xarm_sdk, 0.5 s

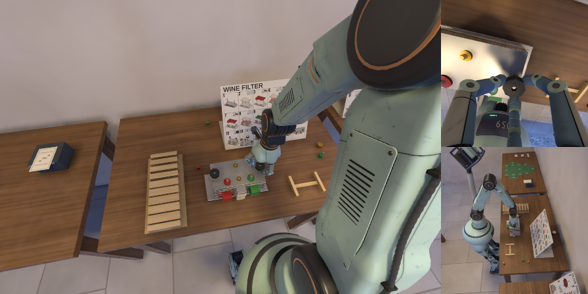R 335 -9 137, 0 1 -100, -30 -95 -1, 30, tips 0 -23 146, 20 12 146, -20 11 146. Base. Head -10 56. Camera 39 198 754, 55 -10 -83, -17 -98 0
arm.set_servo_cartesian([335.3, -9.5, 137.5, -179.6, 0.1, -17.4])
arm.set_gripper_position(181)
arm.move_thumb(0.0, -23.4, 145.7)
arm.move_index(19.5, 12.0, 145.7)
arm.move_middle(-20.1, 11.3, 145.9)
base.move(0.0, 0.0, 0.0)
head.move(-10.0, 56.1)

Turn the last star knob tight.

arm.set_servo_cartesian([335.8, -9.4, 138.0, -179.2, -0.1, -70.6])
arm.set_gripper_position(194)
arm.move_thumb(0.0, -25.5, 145.7)
arm.move_index(21.6, 12.8, 145.8)
arm.move_middle(-22.1, 12.2, 146.0)
base.move(0.0, -0.1, 0.0)
